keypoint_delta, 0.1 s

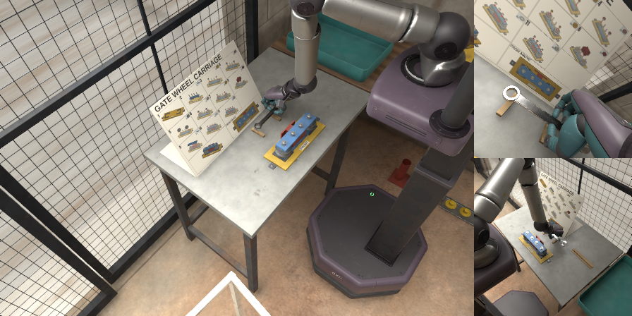R 81 1044 968, 0 100 1, -77 -1 63, 5, tips 18 32 107, 18 59 107, 7 44 64, -10 41 58, -22 41 52. Base. Camera 1883, -5 81 59, 100 6 0

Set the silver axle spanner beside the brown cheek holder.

R482520464496499503503499497t500502498i501496498m500500501r500499500l500500500 B500500500
